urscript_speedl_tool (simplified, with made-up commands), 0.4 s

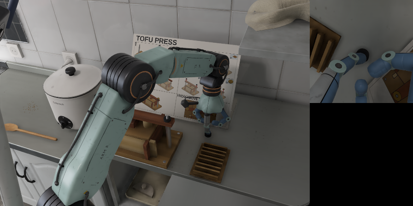R 126 753 760, -7 98 -21, 38 22 90, 10, tips 0 0 146, 17 9 108, -16 9 108. Base. Camera 774, -5 63 78, 100 9 0

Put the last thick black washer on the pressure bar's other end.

speedl(in_tool([-0.078, -0.003, 0.002, 0.00, 0.00, 0.00]), a=5)
rq_move(238)
set_thumb([0.000, 0.000, 0.000])
set_index([0.000, 0.000, 0.000])
set_middle([0.000, 0.000, 0.000])
set_base([0.000, 0.000, 0.000])
